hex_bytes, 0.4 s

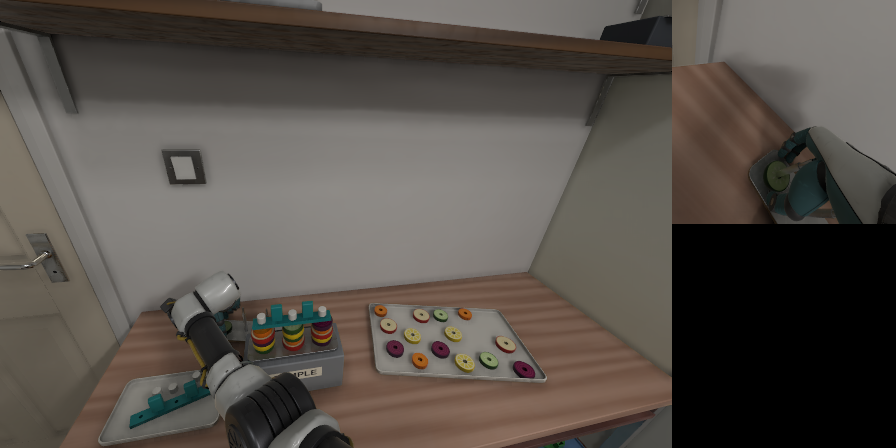R -293 593 541, 0 100 -1, -38 1 92, 49, tips 15 14 124, 24 77 125, 6 78 125, -10 42 57, -22 41 51. Base. Camera 622, 2 44 90, 100 -4 0

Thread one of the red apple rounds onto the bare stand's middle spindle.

7EB7F04767FF8048106697FF8178028008008008008008008017FC82D7FA801834800800800
